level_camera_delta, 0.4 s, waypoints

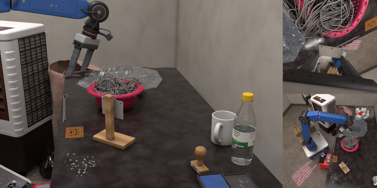R -275 439 1485, -35 93 -12, -36 -25 -90, 87. Camera 564, 0 34 94, 100 0 0

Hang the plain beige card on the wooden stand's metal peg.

R568479413468546480497
